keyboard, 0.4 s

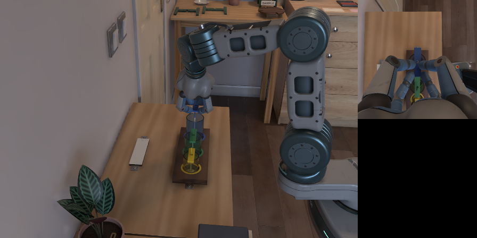R 52 562 1014, 4 90 44, 64 31 -70, 24, tips 0 -19 156, 17 0 155, 0 24 157, -23 0 157. Base. Camera 714, 0 52 86, 100 0 0

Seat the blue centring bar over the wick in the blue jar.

> a1 f26 q1 x15
